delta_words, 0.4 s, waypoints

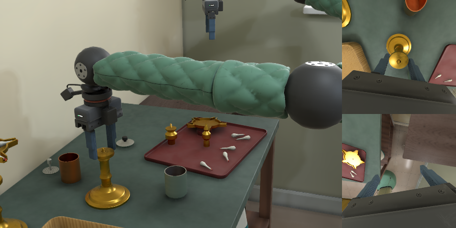R 129 378 1718, 0 100 0, -3 0 100, 110. L -184 504 1038, 0 100 0, 61 0 79, 51. Camera 1457, -1 37 93, 100 4 0

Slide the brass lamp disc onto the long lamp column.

R right 0 tipaway 0 L right 0 tipaway 0 open 10
